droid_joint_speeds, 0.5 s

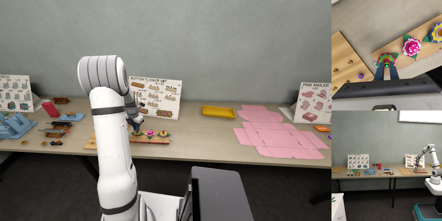R joints 73 27 112 0 41 37, 198 -465 72, 0 1 -100, -94 34 1, 14. Torso joints 442. Base. Head -82 39. Camera -65 65 684, 10 -77 -63, -99 -13 0

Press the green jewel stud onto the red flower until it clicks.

[0.00, 0.04, 0.00, 0.00, -0.04, 0.00, 1.00, 0.000, 0.000, 0.000, 0.000, 0.00, 0.00]
